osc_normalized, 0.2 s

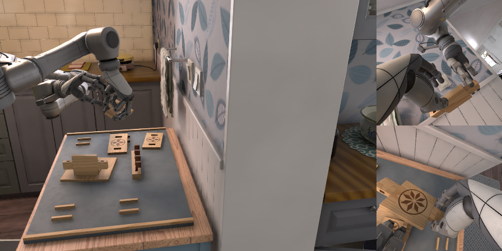R 686 -157 1107, -46 12 -88, 85 -23 -47, 23, tips 15 31 134, 25 71 135, 7 71 135, -11 46 60. L 637 -79 1138, 85 -23 -47, -45 13 -88, 34, tips 14 -26 134, 25 -76 135, 7 -76 135, -11 -43 72. Base. Camera 893 -1191 1467, 4 93 -37, 100 -4 0

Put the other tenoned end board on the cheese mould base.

[0.000, 0.000, 0.000, 0.000, 0.000, 0.000, 0.83, -0.006, 0.000, 0.000, 0.000, 0.000, 0.000, 0.000, 0.000, 0.000, 0.000, 0.000, 0.000, 0.004, -0.002, -0.003, -0.007, 0.002, 0.007, 0.35, 0.000, 0.000, 0.000, 0.000, 0.000, 0.000, 0.000, 0.000, 0.000, 0.000, 0.000, 0.000, 0.000, 0.000, 0.000]
